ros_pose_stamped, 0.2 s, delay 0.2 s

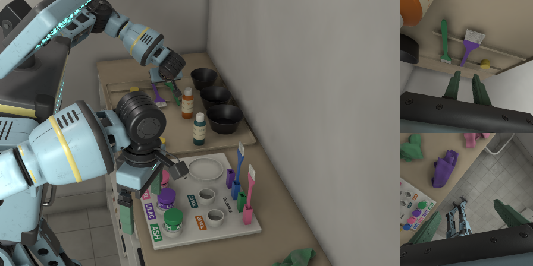R 340 -439 441, 0 0 -100, -42 -91 0, 110. L 378 599 114, -19 69 -70, -96 -27 0, 25. Base. Camera 369 -1248 1194, 7 81 -58, 100 -6 4
right_pose: {position: {x: 0.3402, y: -0.4385, z: 0.4411}, orientation: {x: 0.976, y: -0.216, z: 0.000, w: 0.000}}
right_gripper: {position: 0.1100}
left_pose: {position: {x: 0.3779, y: 0.5995, z: 0.1145}, orientation: {x: -0.733, y: 0.557, z: 0.310, w: 0.236}}
left_gripper: {position: 0.0251}
base: {forward: 0.0000, left: 0.0000, turn_left: 0.000}

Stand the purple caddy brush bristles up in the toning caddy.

right_pose: {position: {x: 0.3404, y: -0.4387, z: 0.4409}, orientation: {x: 0.976, y: -0.216, z: 0.000, w: 0.001}}
left_pose: {position: {x: 0.3691, y: 0.6322, z: 0.0587}, orientation: {x: -0.696, y: 0.574, z: 0.330, w: 0.277}}
